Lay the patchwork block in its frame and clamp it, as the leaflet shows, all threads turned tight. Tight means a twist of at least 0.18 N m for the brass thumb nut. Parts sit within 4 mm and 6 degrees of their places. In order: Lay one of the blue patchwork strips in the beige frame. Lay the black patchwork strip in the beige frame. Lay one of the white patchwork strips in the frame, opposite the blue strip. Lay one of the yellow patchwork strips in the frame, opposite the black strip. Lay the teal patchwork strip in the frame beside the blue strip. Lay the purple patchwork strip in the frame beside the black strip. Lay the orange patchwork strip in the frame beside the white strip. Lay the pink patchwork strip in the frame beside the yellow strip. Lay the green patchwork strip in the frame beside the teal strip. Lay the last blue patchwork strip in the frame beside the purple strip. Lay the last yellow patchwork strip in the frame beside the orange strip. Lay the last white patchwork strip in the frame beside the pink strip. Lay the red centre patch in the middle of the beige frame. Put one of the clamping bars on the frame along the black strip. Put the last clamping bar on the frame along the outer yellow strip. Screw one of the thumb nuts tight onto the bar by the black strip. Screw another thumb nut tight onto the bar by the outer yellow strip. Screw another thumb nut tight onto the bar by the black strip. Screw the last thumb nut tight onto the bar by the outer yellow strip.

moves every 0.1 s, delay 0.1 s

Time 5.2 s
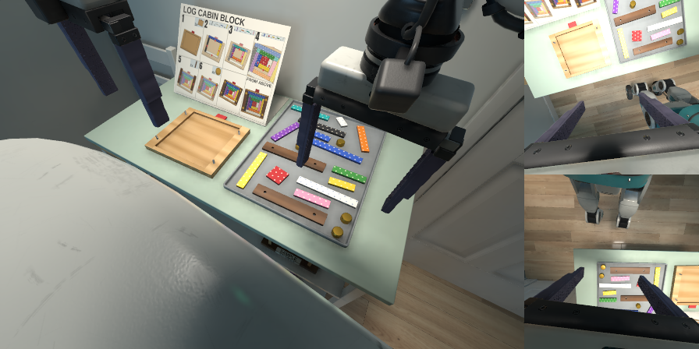C552 R531571301500600500420500560128e588516254 L448557330500600500580500440128e385499291 E537552

hold
B500500502
B500500507
B500500514
B500500521
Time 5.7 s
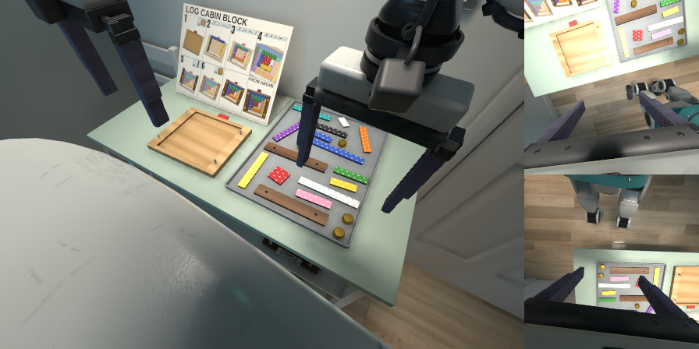C552 R531571301500600500420500560128e588516254 L448557330500600500580500440128e385499291 E537552

L499500500 B500500528
B500500535
R499500500 B500500542
B500500548
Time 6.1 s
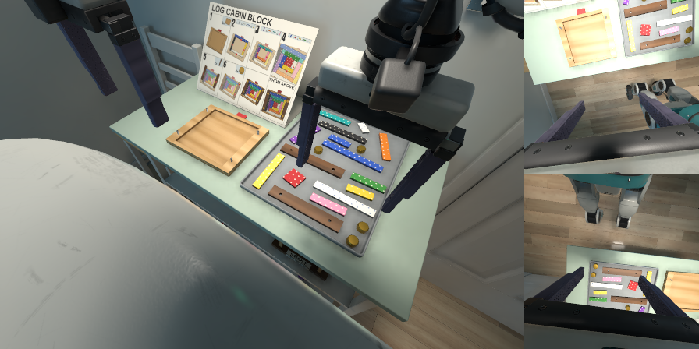C552 R529572304500600500419500558128e588517256 L445558331500600500581500442128e384500292 E537552

B500500553
B500500559
L499500499 B500500564
B500500568
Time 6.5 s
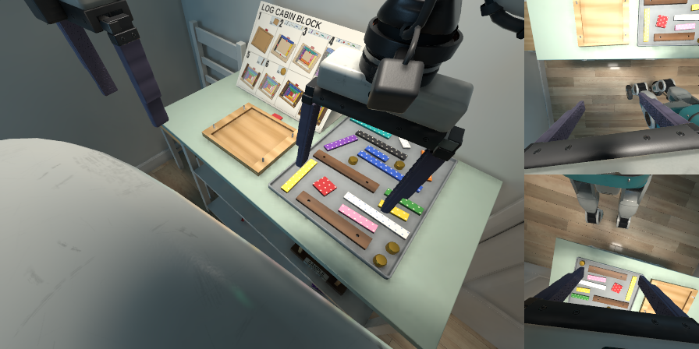C553 R524572302500600500418500557128e584517255 L440557328500600500582500443128e380500289 E537552

B500500571
B500500575
B500500578
R499500501 B500500581
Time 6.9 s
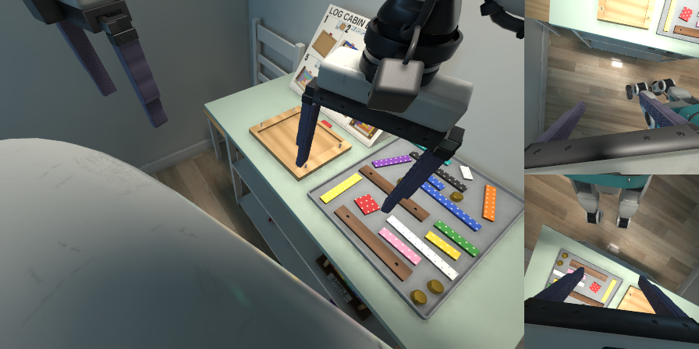C552 R527572301500600500418500557128e587517254 L443557326500600500583500444128e384500288 E537552

B500500582
B500500583
B500500583
B500500584
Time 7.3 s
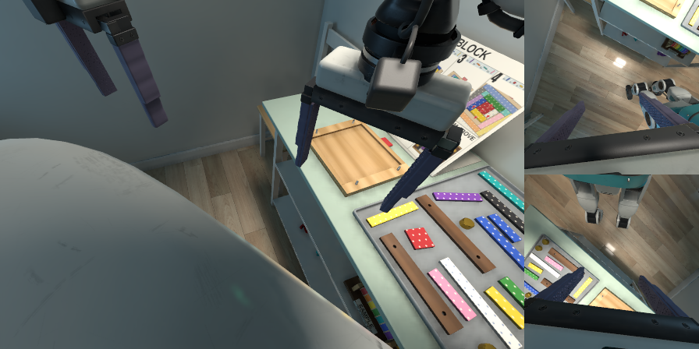C552 R529574299500600500418500557128e588519251 L445559325500600500582500443128e385502287 E537552

B500500583
B500500581
B500500579
B500500577
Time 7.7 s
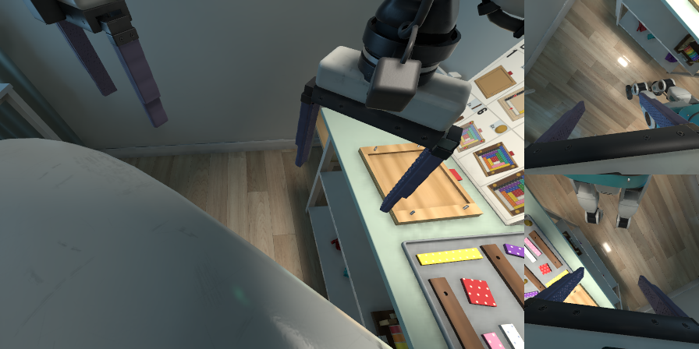C552 R526572302500600500419500559128e585518253 L443558328500600500581500442128e383501291 E537552

B500500574
B500500570
B500500565
B500500561
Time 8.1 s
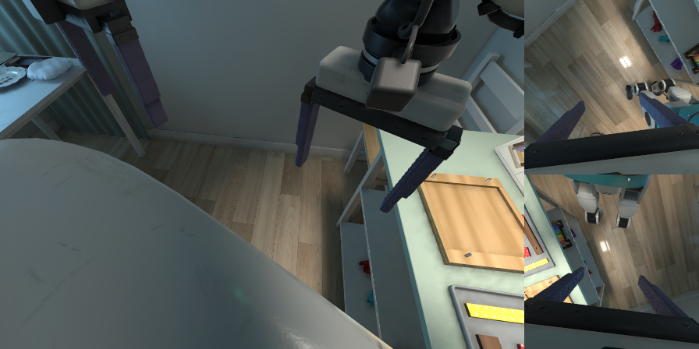C553 R529572301500600500419500558128e588517253 L445557328500600500582500442128e385500289 E537552

R501500499 B500500556
B500500550
B500500544
L501500500 B500500538
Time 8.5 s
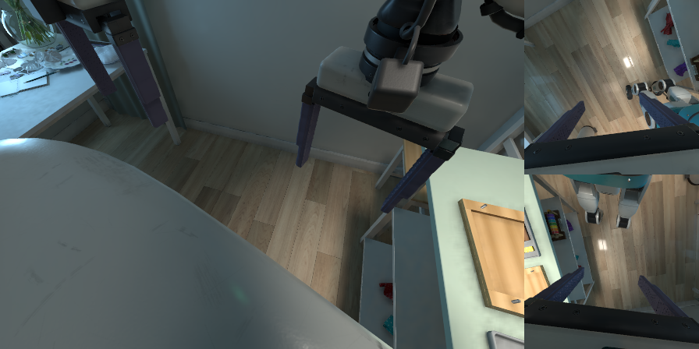C552 R533573302500600500419500558128e592518255 L449559329500600500582500442128e388502290 E537552

B500500531
B500500525
B500500518
R501500500 L501500501 B500500511
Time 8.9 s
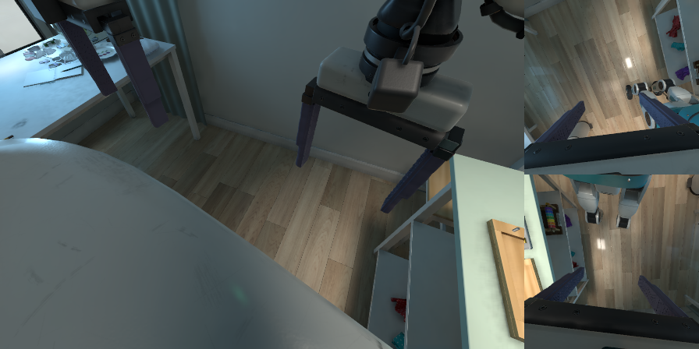C552 R530571303500600500419500559128e588516256 L446556330500600500581500442128e384499290 E537552

B501500504
B506500500
B515500499
B525500500
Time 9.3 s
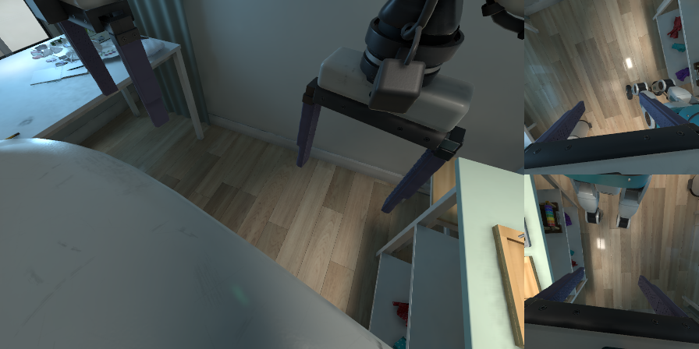C552 R530570304500600500419500559128e588515257 L447555331500600500581500441128e384498291 E537552

B534500500
B543500500
B551500500
B557500500
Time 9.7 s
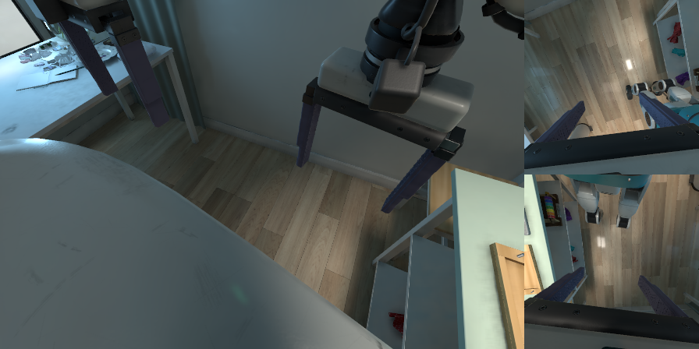C553 R532571307500600500420500560128e587516258 L449556336500600500580500440128e384499294 E537552

B561500499
R500500500 B565500499
B567500499
B567500500
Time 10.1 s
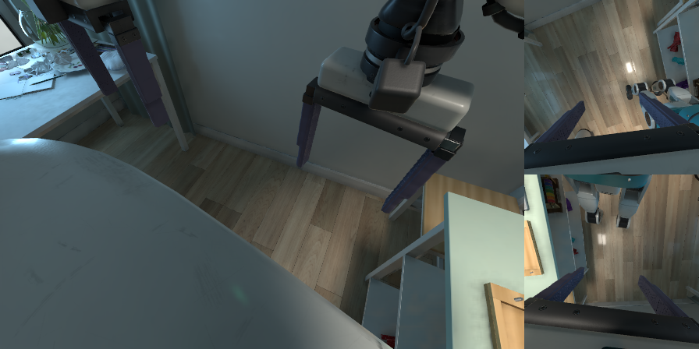C552 R533570307500600500420500560128e588515257 L450555336500600500580500440128e384498294 E537552

B566500500
B564500500
B560500499
B555500499
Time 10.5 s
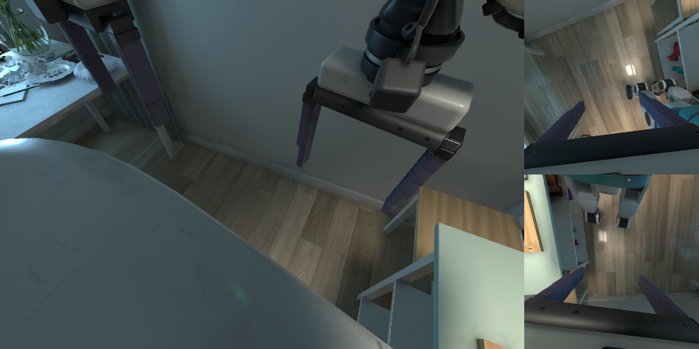C552 R532572309500600500419500559128e589518262 L449558337500600500581500441128e386501297 E537552

B548500500
B541500500
B532500500
B522500500
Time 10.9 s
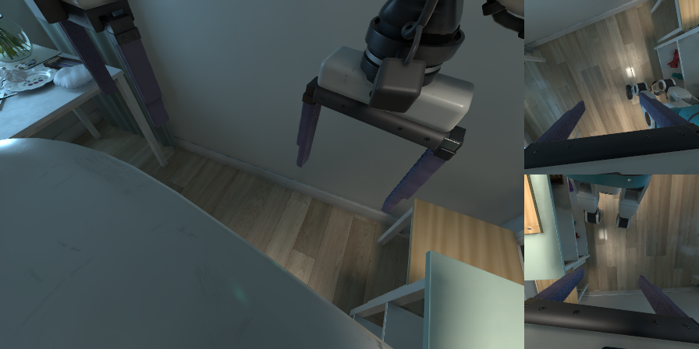C552 R530570302500600500420500561128e586516253 L448556332500600500580500440128e383499291 E537552

B512500500
B504500498
B500500491
B500500481
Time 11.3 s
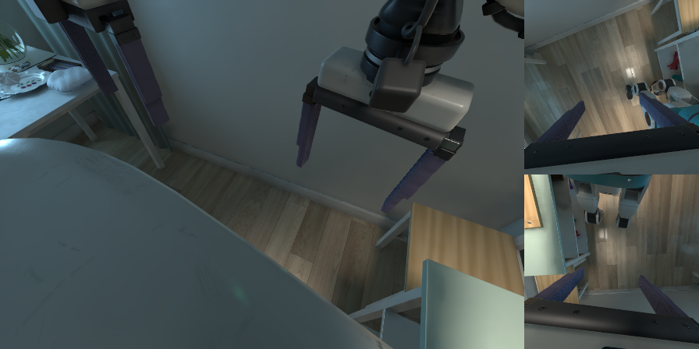C553 R530571298500600500420500560128e587517251 L447557327500600500580500440128e384499287 E537552

R501500500 L501500500 B500500469
B500500458
L501500500 B500500448
B501500441
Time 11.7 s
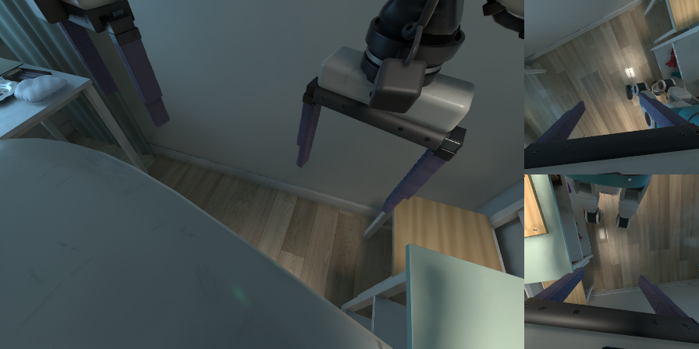C552 R536570302500600500420500560128e592515256 L453555331500600500580500440128e388498290 E537552

R501500500 B501500434
B500500428
L501500500 B500500424
R500500499 B500500423
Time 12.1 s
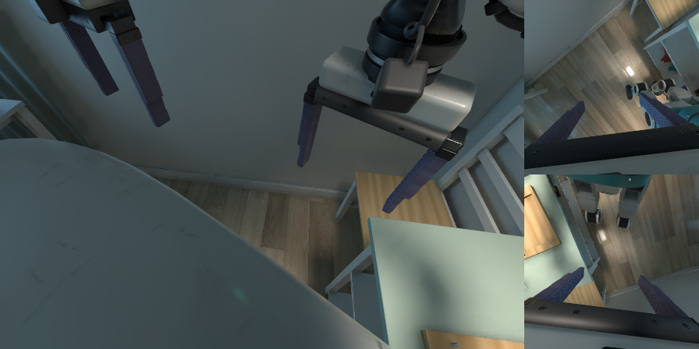C552 R536571298500600500421500562128e591517253 L454557329500600500579500438128e387500289 E537552

B500500423
B500500425
B500500428
B500500433
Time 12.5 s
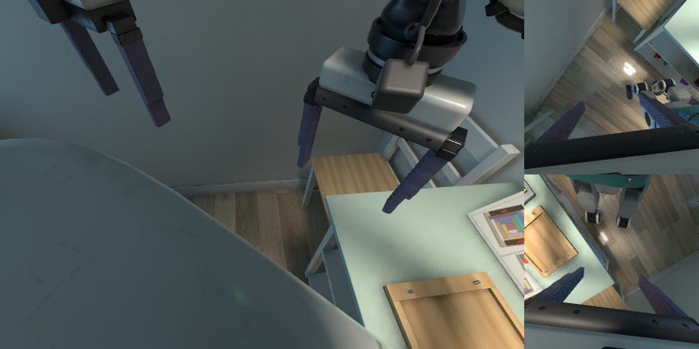C552 R532570299500600500423500564128e587516249 L451556332500600500577500437128e386498296 E537552

B500500440
B500500449
R499500500 B500500458
L499500500 B500500468
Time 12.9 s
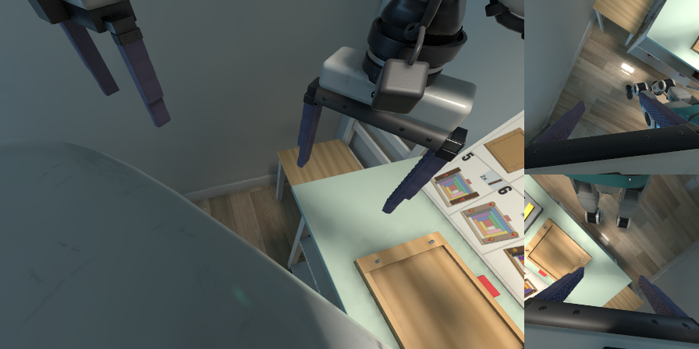C552 R533570299500600500421500561128e589516252 L450556329500600500579500439128e385498289 E537552

B500500479
L499500500 B500500490
R499500500 L499500499
hold
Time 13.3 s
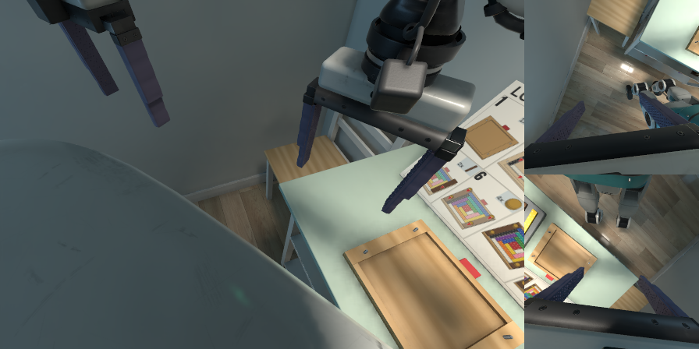C552 R527575300500600500420500560128e584521253 L444561329500600500580500440128e381503289 E537552

hold
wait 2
E489499
E465498
E433496
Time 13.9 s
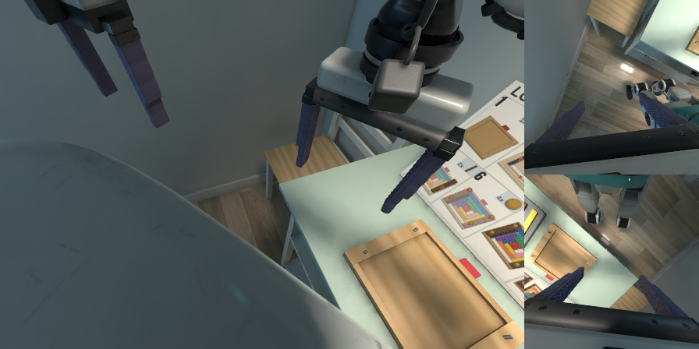C552 R527575300500600500420500560128e584520253 L444561328500600500580500441128e381503289 E535552

E401494
E375492
E358491
E351491
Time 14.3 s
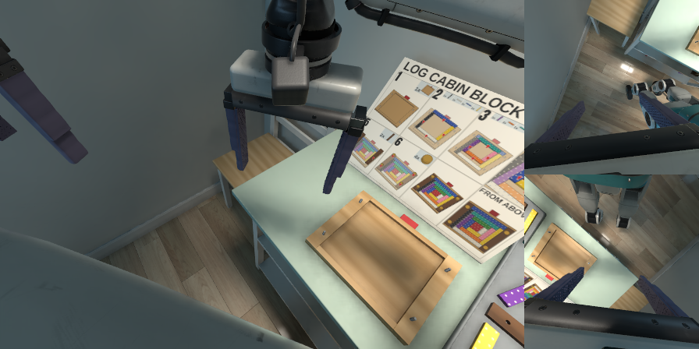C552 R508573304500600500406500534128e576518276 L420559307500600500594500466128e371501251 E515551

E356491
E372492
E398494
E432496
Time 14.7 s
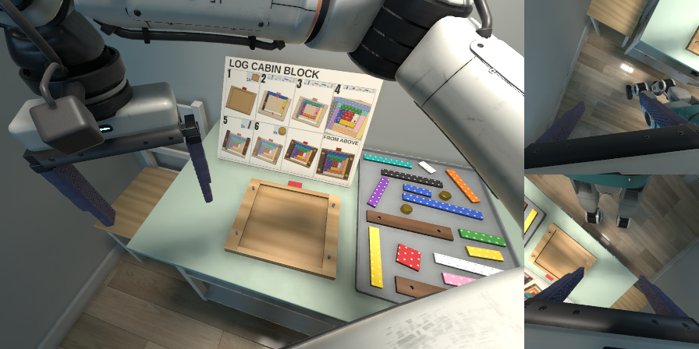C549 R462573295500600500404500471128e534519313 L390559245500600500596500529128e383502171 E479549

hold
hold
hold
hold
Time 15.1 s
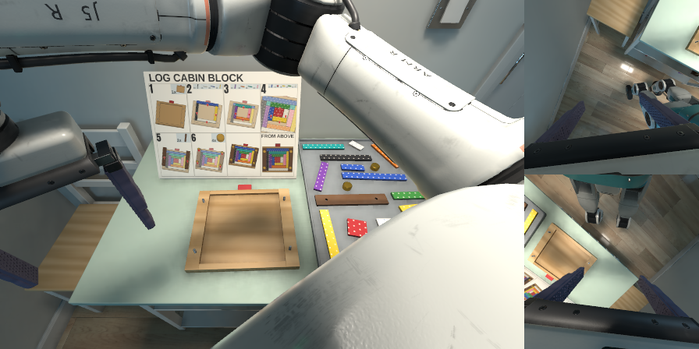C548 R448573282500600500417500444128e511519321 L394559213500600500582500557128e411502141 E466548

hold
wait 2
R506502504500503500500
R515505509500507500491
R526508515500511500500
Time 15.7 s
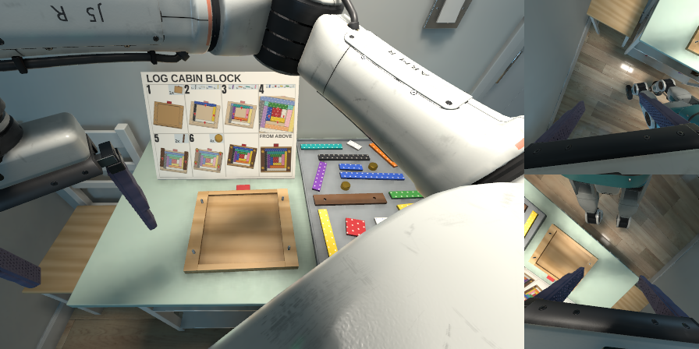C548 R447574283500600500416500446128e509519322 L391559213500600500582500557128e408501141 E466548

R535510521500515500485
R539512524500517500500
R541513524500518499494
R541512524500518499500
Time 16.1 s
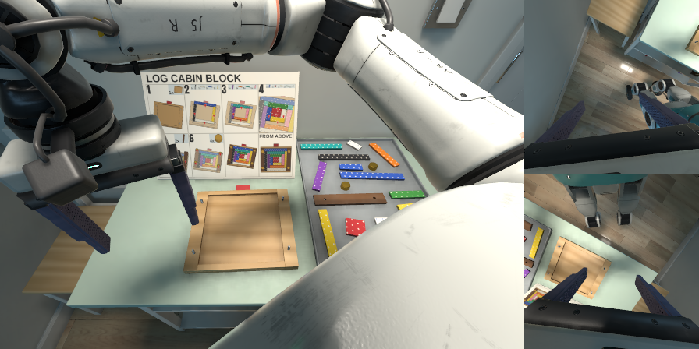C548 R464579292499600500406499466107e525522331 L394559212500600500582500557128e411502140 E466548

R540512524500518499493
R540512524500518499500
R541513524500518499494
R541512524500518500500e551507503
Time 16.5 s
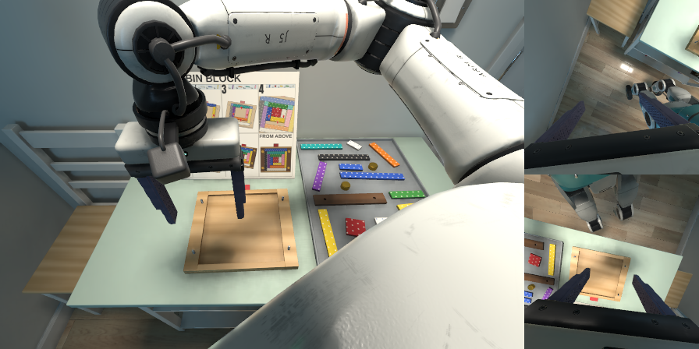C548 R482584303500600500400500493094e545526337 L394559212500600500582500557128e411502140 E466548

R541512524500518500493e552506499
R540512524500518499500e551508496
R540513524500518499494e551509492
R541513525500518499500
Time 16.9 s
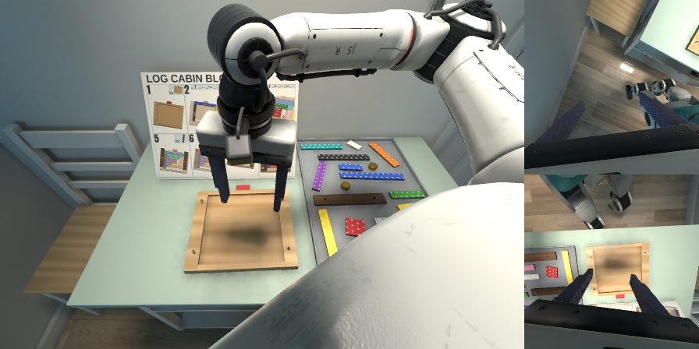C548 R502590315499600500403499524081e574530336 L394559212500600500582500557128e411502140 E466548

R541512524500518499494
R540512524500518499500
R540512524500518500493
R541512525500518500500
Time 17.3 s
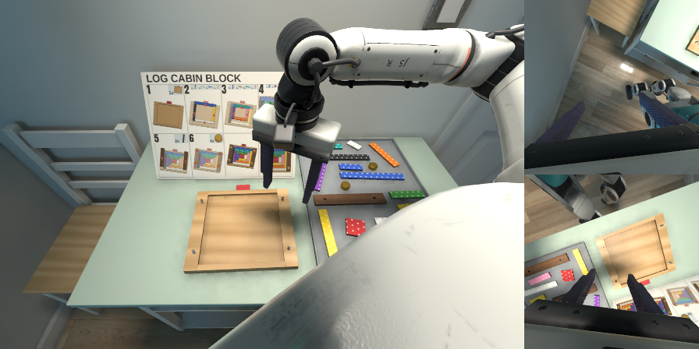C548 R517595324500600500412500547068e590533331 L394559212500600500582500557128e411502140 E466548

R541512524500518499494
R541512524501518499500
R540513524501518499493
R540512524500518499500
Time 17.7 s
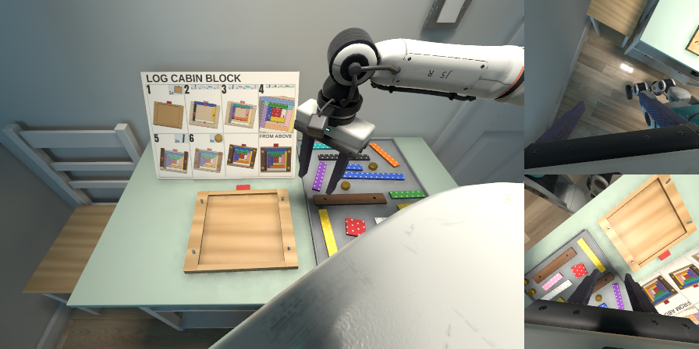C548 R535600335500600500428500569055e607536319 L394559212500600500582500557128e411502140 E466548

R541512524500518500494
R541512525501518500500
R540512525501518499494
R540513524500518499500
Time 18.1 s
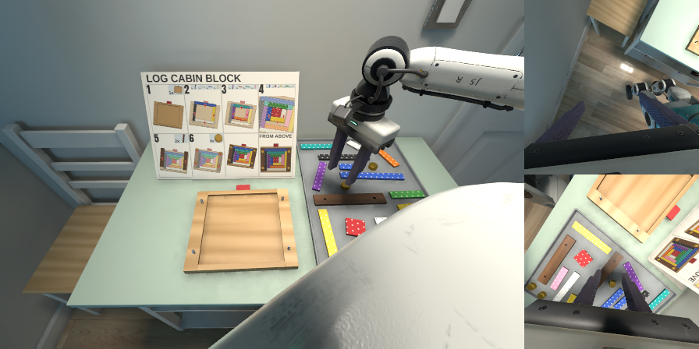C548 R553606346500600500450500586043e617537309 L394559212500600500582500557128e411502140 E466548

R541513524500518500493
R541512524501518500500
R540512524501518499494e505501492
R538515523500517499500e503503495
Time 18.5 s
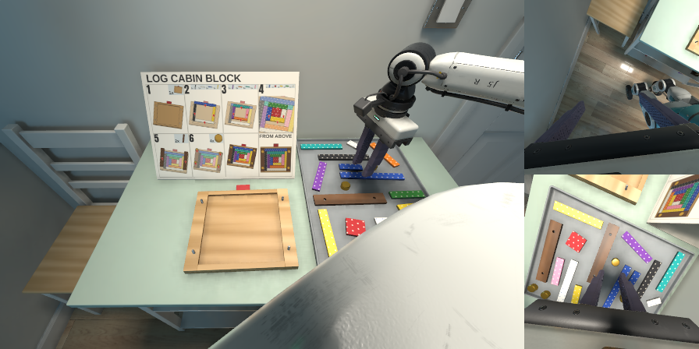C548 R571611357500600500475500597030e621536302 L394559212500600500582500557128e411502140 E466548

R535518521500516500500
R528521517501515500500
R519522512501513500500
R510521506501507499500
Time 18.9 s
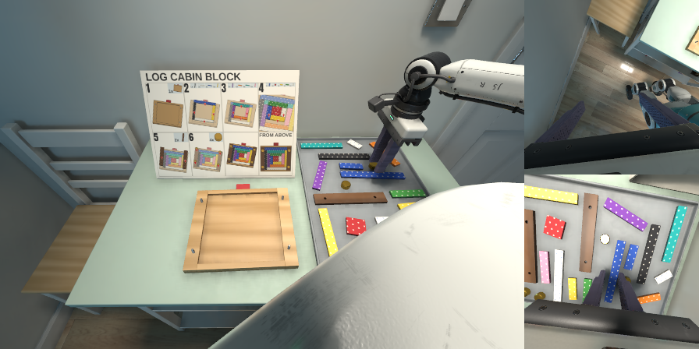C548 R578620363499600500499500600030e616536300 L388559211500600500582500557128e405502138 E466548

R503517502
R500510500
R500504500
hold
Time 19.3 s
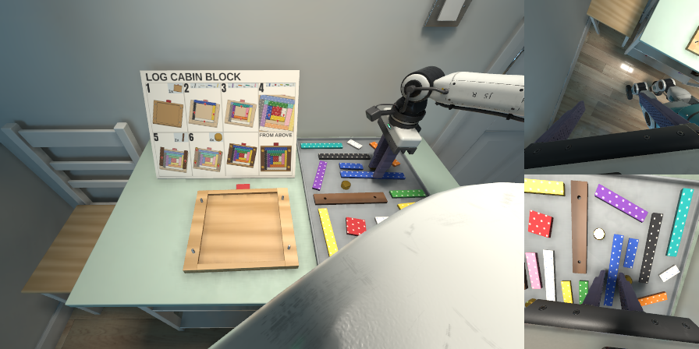C548 R580626364500600500503500600030e615537301 L388559211500600500582500557128e405502138 E466548

hold
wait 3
R499504501
R499508501
R500510501
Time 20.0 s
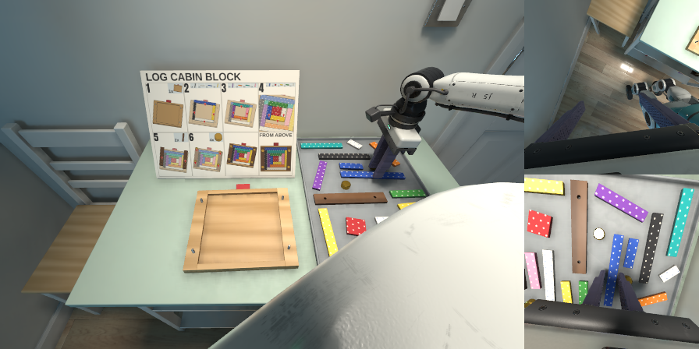C548 R580626365500600500503500600030e615537302 L388559211500600500582500557128e405502138 E466548

R500509501
R500506500
hold
hold
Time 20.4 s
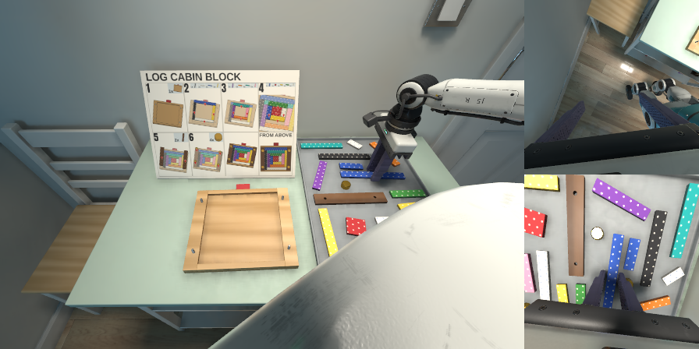C548 R580630365500600500503500600030e614537303 L388559211500600500582500557128e405502138 E466548

R500499500500500500470
hold
hold
hold
hold
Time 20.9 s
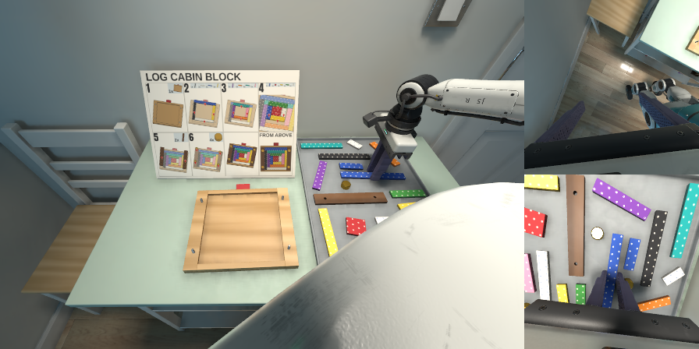C548 R580630365500600500503500600022e614537303 L388559211500600500582500557128e405502138 E466548

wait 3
R500493500
R499485500
R495477499
R488474497
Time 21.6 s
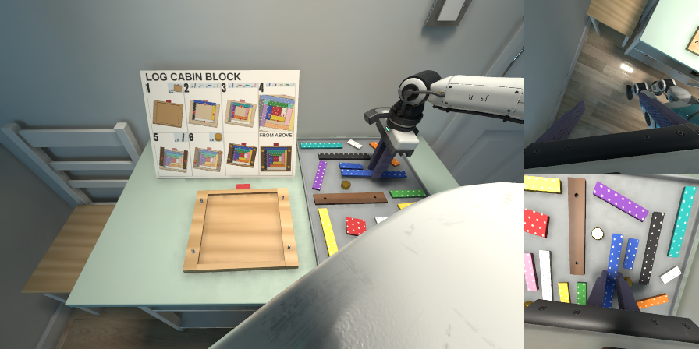C548 R580627365500600500503500600022e615537302 L388559211500600500582500557128e405502138 E466548

R478477495
R467483492499499500500
R458490490
R452496489500498500500
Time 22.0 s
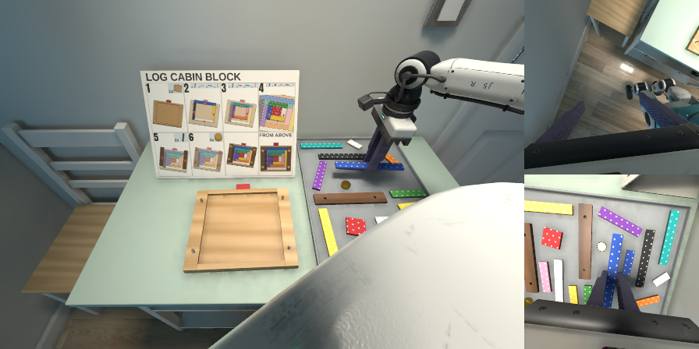C548 R569620362500600500503500600022e612539302 L385561212500600500582500557128e402505139 E466548

R450499489
R449500489500499501500
R450500488
R450500488500499501500
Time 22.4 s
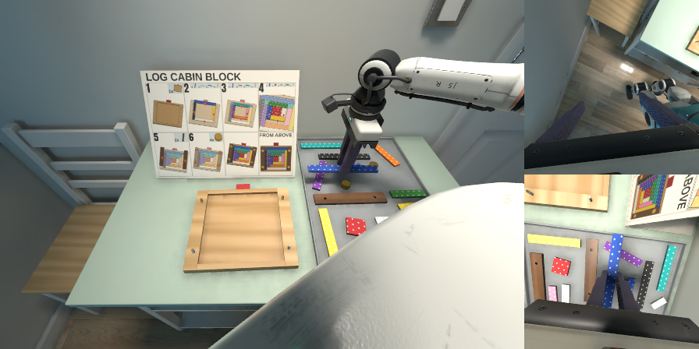C548 R549616358501600500500500600022e607539311 L388559211500600500582500557128e405502138 E466548

R449500489e472504526
R450500489500499500500e468504526
R450500489500498500500e468503524
R450500488
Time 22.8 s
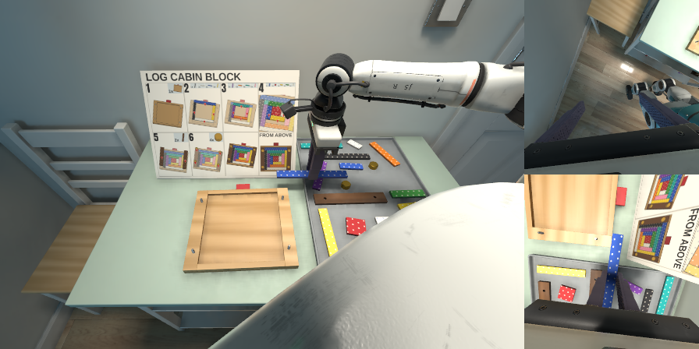C548 R527616352501600500499500600022e595541322 L388559211500600500582500557128e405502138 E466548

R449499488500499501500
R450500488500499501500
R450501489
R451502489500499501500
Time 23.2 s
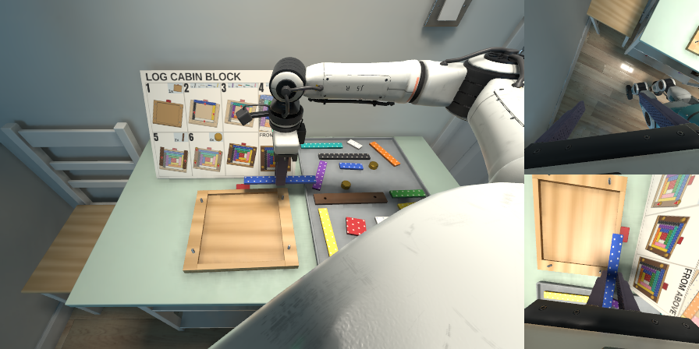C548 R505616347500600500497500600022e578543332 L388559211500600500582500557128e405502138 E466548

R456505490
R464508492500499500500
R477511495
R489513497
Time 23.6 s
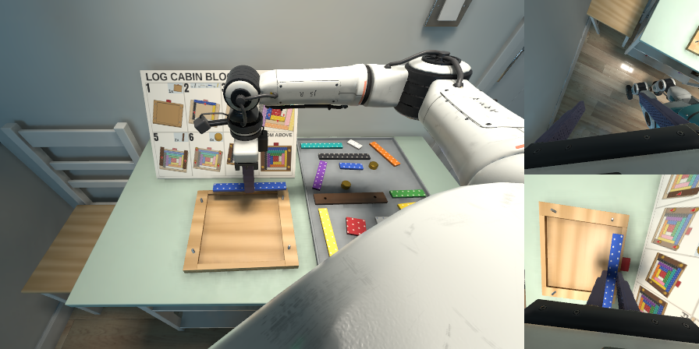C548 R486618342501600500496500600022e561546336 L388559211500600500582500557128e405502138 E466548

R497509499
R499503500
hold
hold
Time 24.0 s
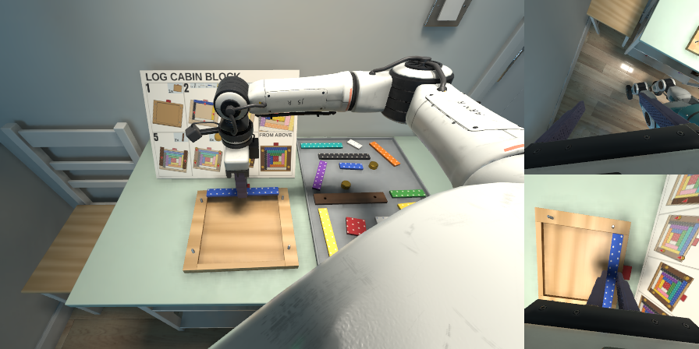C548 R483622342500600500495500600022e558548336 L388559211500600500582500557128e405502138 E466548

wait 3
R500504501
R499507501500499500500
R499509500
R499509500
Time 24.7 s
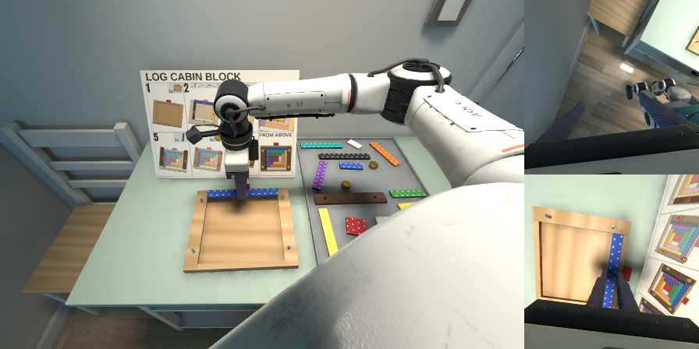C548 R483624342500600500495500600022e557548336 L388559211500600500582500557128e405502138 E466548

R500508500
R500506500
R500504500
R500503501
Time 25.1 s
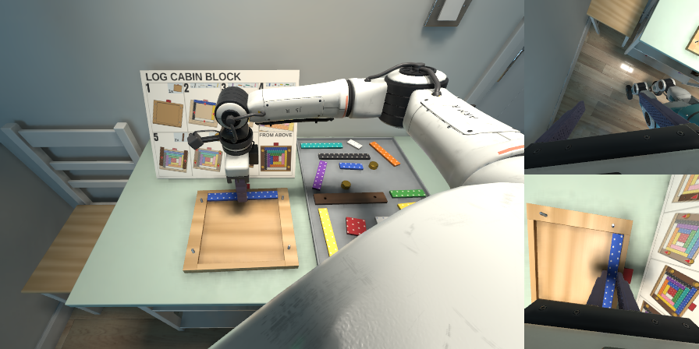C548 R483627342500600500495500600022e557550336 L388559211500600500582500557128e405502138 E466548

hold
R500500501
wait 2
R500500501500500500510
R500500501500500500509
hold
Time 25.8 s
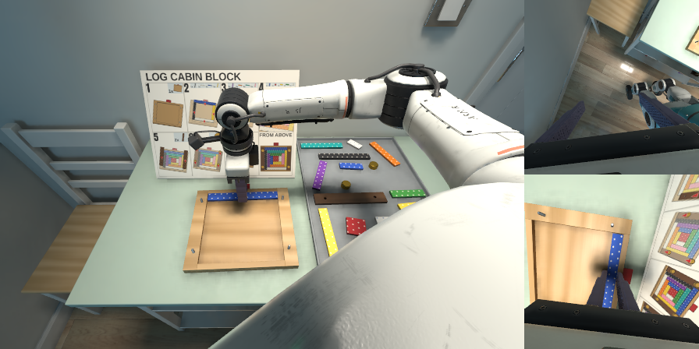C548 R481630343500600500496500600022e556553336 L385561212500600500582500557128e402505139 E466548

hold
hold
hold
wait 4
R500492500
